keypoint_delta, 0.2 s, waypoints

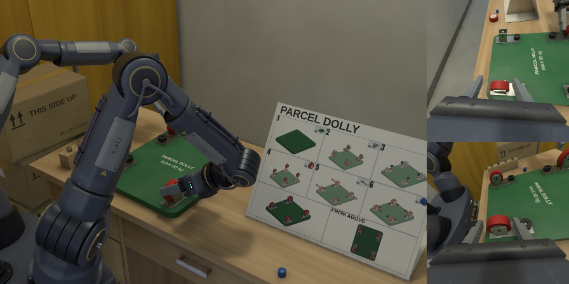R -106 729 1049, -73 52 44, 59 17 79, 66. L -134 685 1403, 65 69 -34, -59 17 -79, 66. Base. Camera 1550, -1 50 87, 100 2 0

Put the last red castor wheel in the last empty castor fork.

R501472502501502499501502499 L500500500 B500500500
